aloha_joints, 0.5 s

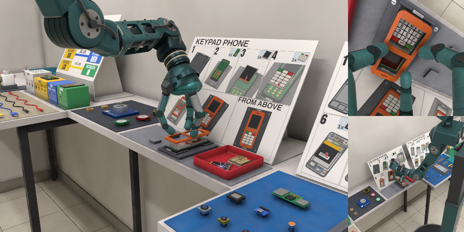R joints 5 17 74 -41 -100 -79, 453 -107 50, 0 -3 -100, 34 94 -3, 47, tips 0 -37 153, 25 15 151, -25 15 151. Torso joints 812. Base. Camera -263 -535 310, 81 52 -26, 53 -85 -2
[0.082, 0.305, 1.286, -0.716, -1.753, -1.382, 0.32, 0.000, -0.037, 0.153, 0.025, 0.015, 0.151, -0.025, 0.015, 0.151, 0.812, 0.000, 0.000, 0.000]

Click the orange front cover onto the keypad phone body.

[0.085, 0.308, 1.251, -0.707, -1.727, -1.362, 0.22, 0.000, -0.027, 0.150, 0.020, 0.011, 0.149, -0.019, 0.011, 0.149, 0.812, 0.000, 0.000, 0.000]
